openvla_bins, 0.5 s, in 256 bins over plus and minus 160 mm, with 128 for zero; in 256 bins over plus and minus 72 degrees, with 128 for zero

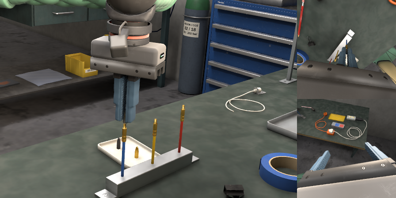R -860 -160 470, 60 78 -18, -37 8 -92, 110. L -38 24 730, -6 94 34, -93 -17 31, 7. Camera 1220, 6 -94 -34

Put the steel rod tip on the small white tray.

128 128 128 128 128 128 255 130 102 134 127 149 136 0
